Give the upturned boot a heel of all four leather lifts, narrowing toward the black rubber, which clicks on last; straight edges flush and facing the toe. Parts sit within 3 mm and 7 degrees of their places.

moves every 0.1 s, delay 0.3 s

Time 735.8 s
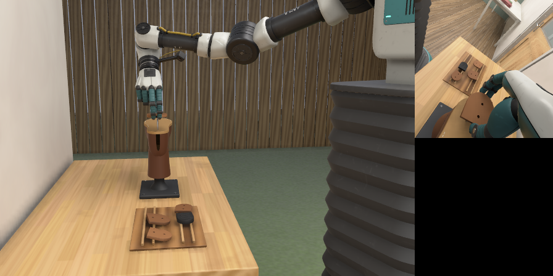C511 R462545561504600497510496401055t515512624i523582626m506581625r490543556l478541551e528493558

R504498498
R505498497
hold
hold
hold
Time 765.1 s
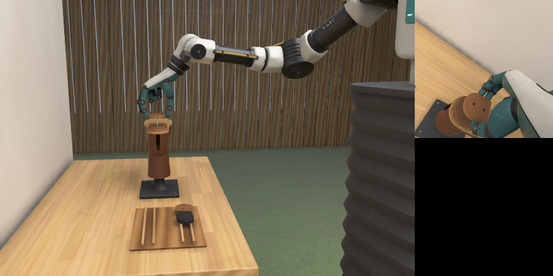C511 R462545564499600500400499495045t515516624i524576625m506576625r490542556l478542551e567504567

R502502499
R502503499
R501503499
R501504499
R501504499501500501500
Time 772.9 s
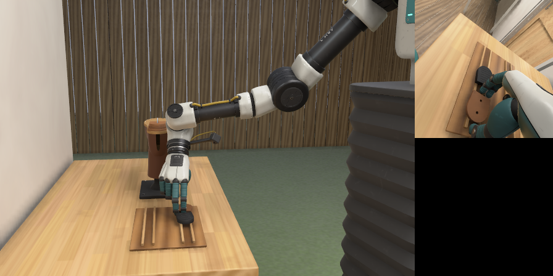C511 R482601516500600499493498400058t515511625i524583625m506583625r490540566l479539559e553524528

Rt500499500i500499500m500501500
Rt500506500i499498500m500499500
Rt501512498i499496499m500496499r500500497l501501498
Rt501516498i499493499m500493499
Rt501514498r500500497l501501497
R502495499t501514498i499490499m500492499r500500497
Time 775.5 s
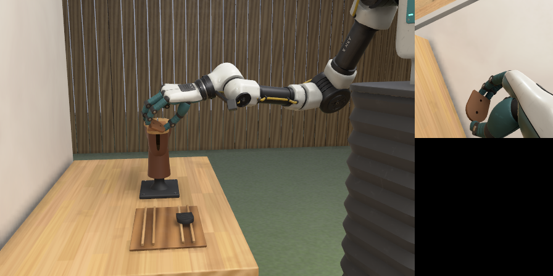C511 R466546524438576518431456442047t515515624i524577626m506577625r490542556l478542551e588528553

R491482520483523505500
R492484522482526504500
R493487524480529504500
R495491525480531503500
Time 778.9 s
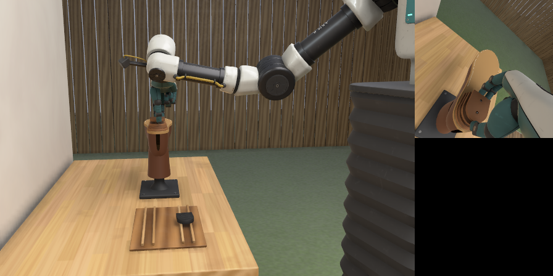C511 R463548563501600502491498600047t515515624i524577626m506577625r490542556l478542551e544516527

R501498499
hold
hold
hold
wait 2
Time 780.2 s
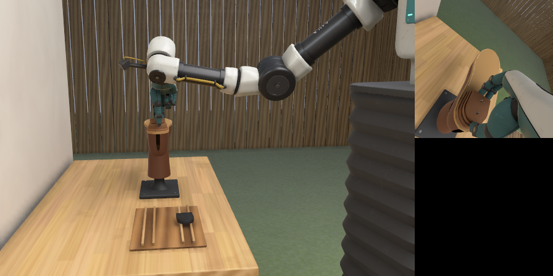C511 R463549563501600502491498600050t515513624i524578626m506578625r490542556l478542551e545516527

Rr500499503l501498505
R502493500t500501500r500499507l500499504
R502484500i499500500l500499503
R503481497502501505500r500499503l500500502
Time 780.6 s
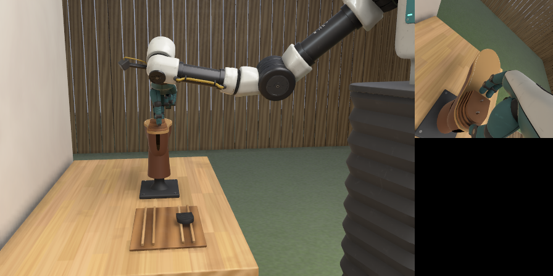C511 R463549563501600502491498600058t515510624i524583626m506583625r491542557l478541551e545516527

R503485493506502514500r500500502
R505492486509503522500r500500502l500500502
R506493479511503530500
R508496473509502534500r499500502l500500502
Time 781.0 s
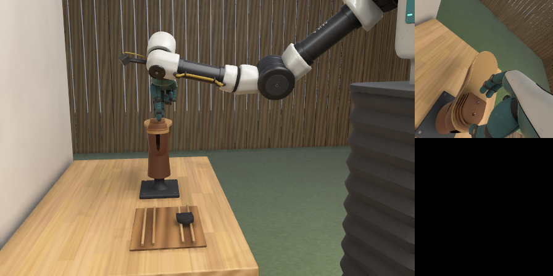C511 R463545563499600503491497600058t515510624i524583625m506583625r491540563l478540556e545516528

R511503467507501536500l501499502
R514512460504499535500r500500501l501500501
R517522450500497532500l501500501
R519531443497496524500
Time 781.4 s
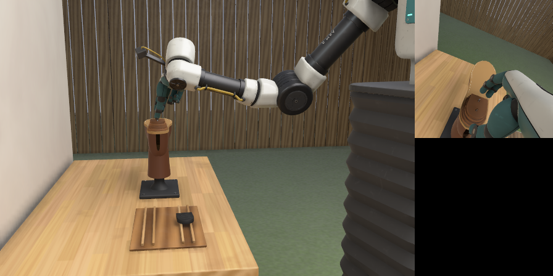C511 R464542556464592517499482598058t515511624i523583625m506583625r490540565l478540558e558528528

R520538440494495512500
R518543442493496499500
R516545446492496487500
R515547450493496477500
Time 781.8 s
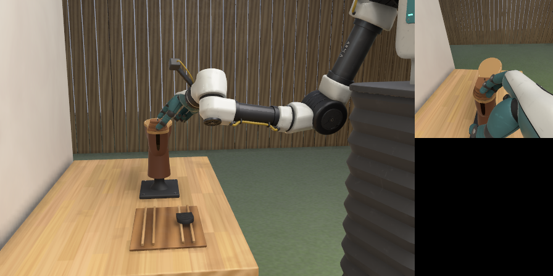C511 R468549538430569517505481598058t515511624i523583625m506583625r490540566l479539559e577540518

R515546454495496469500
R515544459498494465500
R516541462500493464500
R516538468500492466500
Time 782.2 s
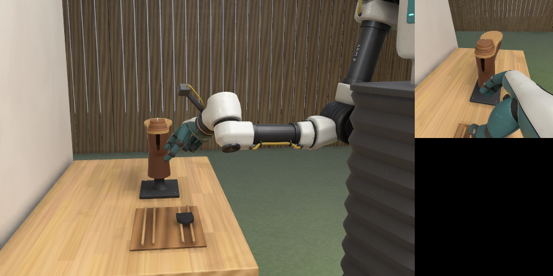C511 R474565519435576508499489599058t515511624i523583625m506583625r490540566l479539560e583542502

R514534475500492470500
R510529484500494478500
R505523492
R502514498500499497500
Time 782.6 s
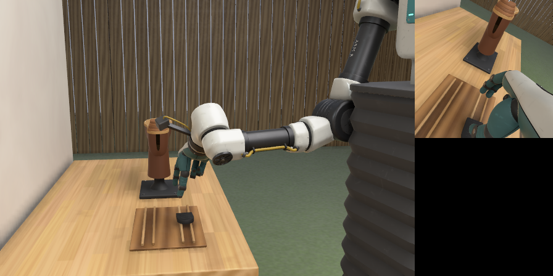C511 R483585502480598502487495599058t515511624i523583625m506583625r490540566l479539560e575538490

hold
hold
R501498499
hold
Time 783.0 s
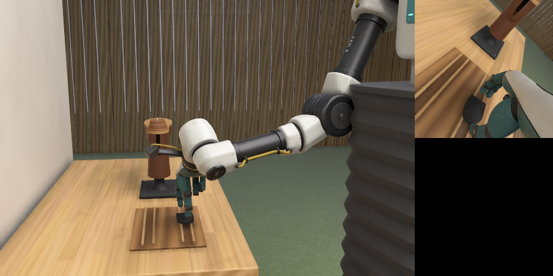C511 R486596498500600501481499598058t515511624i523583625m506583625r490540566l479539560e569535487

R501499499
R501500499
R500503499
R500504499
R500504499
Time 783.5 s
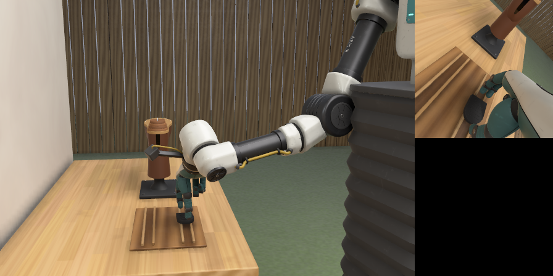C511 R486596498499600501480499598058t515511624i523583625m506583625r490540566l479539560e569536487

R500503499
R501503500
R501504500
R501504500
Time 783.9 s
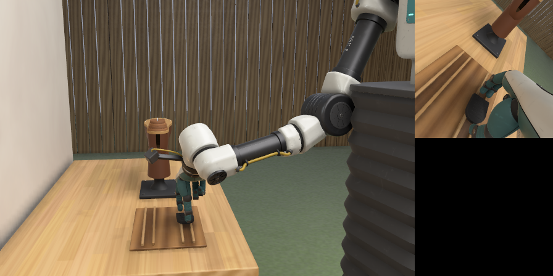C511 R485598497500600501480499598058t515511624i523583625m506583625r490540566l479539560e569535487

hold
hold
hold
hold
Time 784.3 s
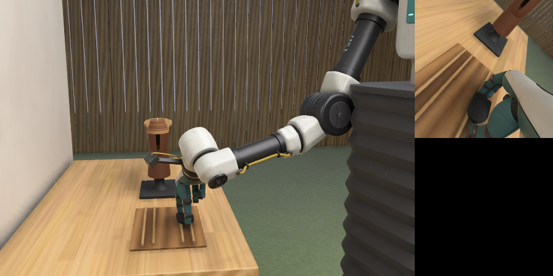C511 R485600497500600501480499598058t515511624i523583625m506583625r490540566l479539560e568535487

Rt501500500
R501500500
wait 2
Rt501505500i500495500m500495500
R501500499501501500500
Rt500505500i500495500
Rt500504500i500495500m500495500
R502499499t500504500i500495500m500495500
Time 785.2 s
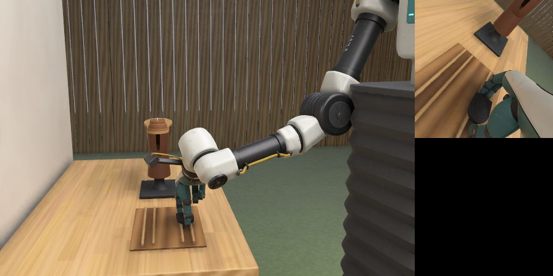C511 R485600498499600501480499598054t515512624i523581626m506581625r490540566l479539560e568535487

Rt500499500i500495500m500501500
Rt500505500i500499500m500499500r500500499
Rt501513498i500496499m500496499r500500497l500500498
Rt501520497i499492499m500491498
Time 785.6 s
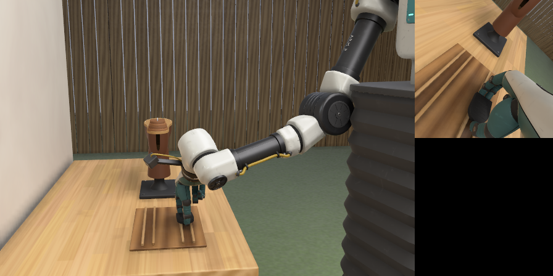C511 R485600498499600502481498598048t515514625i524577626m506577625r490540566l479539560e567535487

Ri499491499r500500497l500500497
R501498499t501519496i499489498m499489497r500500497
R501490499r500500497l501501498
R500479500500500501500t501519497i499489498r500500497l501501498
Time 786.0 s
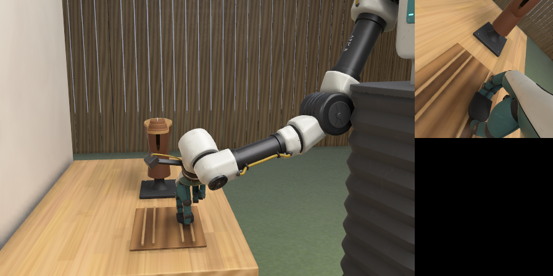C511 R485600498499600502481498598046t515517624i524577626m507577625r490540564l479539558e568535487

R496467507500502510500m500490498r500500497l500501498
R493460514500505521500
R489456524500507530500m500491498r500501497l500500498
R486455530500507535500
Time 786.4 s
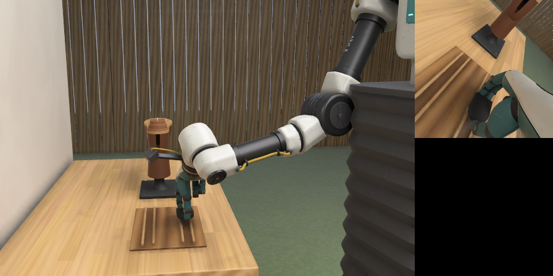C511 R485596498498600502481498598045t515516624i524576625m506576625r491540560l479540555e569535487

R484453538501507537500l500501498
R484451542502505536500
R483449546504504531500t502520496r499501499l500501499
R483448548505503524500
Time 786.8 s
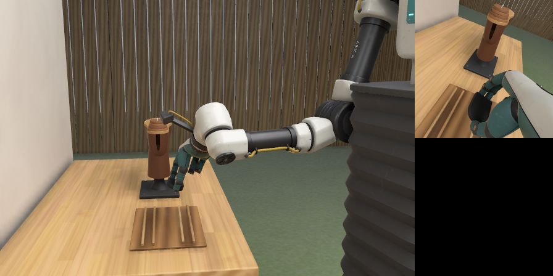C511 R480581506465594503491493599045t515516624i524576625m506576625r491541557l479541553e578540493

R482447552507503514500
R483450553507504504500r500502499
R482452556506504491500
R482458555504504479500
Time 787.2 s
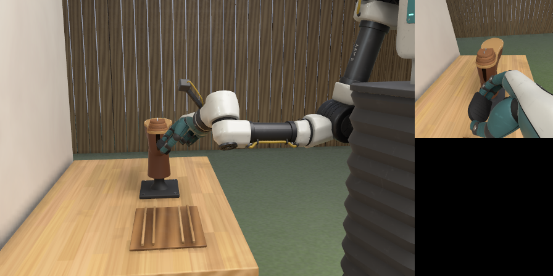C511 R472561524430571510501487599045t515516624i524576625m506576625r490542556l478542551e583542508

R483467549501503470500
R487478540497501465500
R492488532493498463500
R495495526491497464500
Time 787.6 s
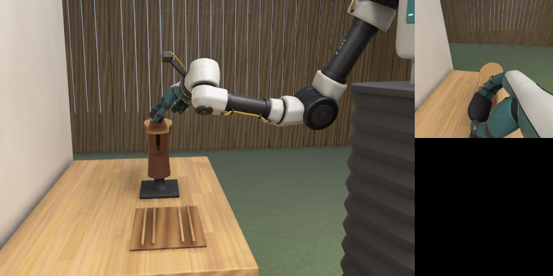C511 R464542549440578519503479598045t515516624i524576625m506576625r490543555l478542551e570536524

R498500519490496470500
R499503513490496477500
R500508506494498486500
R501512502
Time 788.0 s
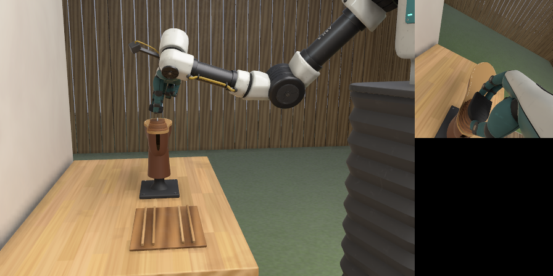C511 R462539560478597511494488599045t515516624i524576625m506576625r490543555l478542551e551522529

R502510499500500499500
hold
hold
hold
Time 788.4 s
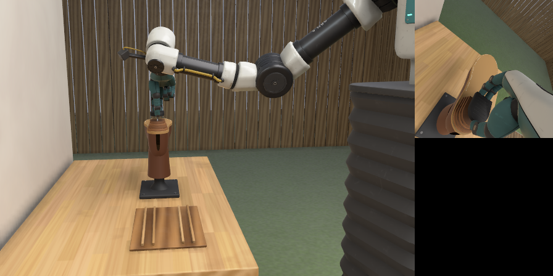C511 R462543563500600501489499599045t515516624i524576625m506576625r490543555l478542551e543515528

hold
R501498499
R501498498500499500500
R501499497501498499500
R501501498
R501503499
